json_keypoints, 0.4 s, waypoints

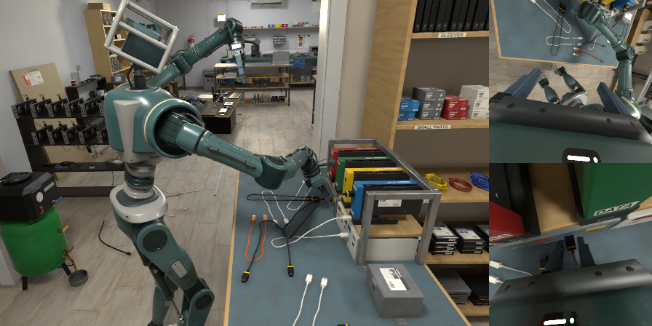R 607 -347 880, 43 -27 -86, -57 -82 -2, 27. L 453 10 1330, -9 -43 -90, -59 -71 40, 110. Base. Camera -287 -1109 1514, 51 77 -39, 83 -56 -3
{"right": {"points": [555.9, -314.4, 983.5, 620.7, -328.0, 880.7, 594.1, -366.3, 879.6]}, "left": {"points": [464.3, 61.6, 1437.4, 415.0, -35.8, 1355.5, 491.2, 56.0, 1303.7]}, "base": [0.0, 0.0, 0.000]}

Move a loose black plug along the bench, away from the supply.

{"right": {"points": [539.2, -290.5, 1029.9, 604.0, -303.4, 927.0, 577.3, -341.6, 925.6]}, "left": {"points": [464.4, 61.2, 1437.2, 414.9, -36.1, 1355.2, 490.9, 55.7, 1303.4]}, "base": [-0.5, 0.2, 0.000]}
